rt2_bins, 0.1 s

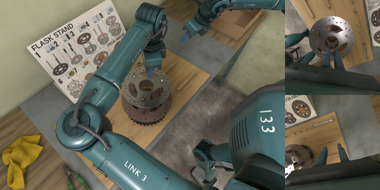R 460 -272 213, 37 -3 -93, -10 -99 0, 32. L 441 -18 240, 0 1 -100, 78 -63 -1, 12. Base. Camera 186 280 724, 38 -37 -85, -74 -67 -3

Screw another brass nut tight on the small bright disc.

0 128 128 128 128 128 128 180 123 121 122 128 128 128 255 128 128 128
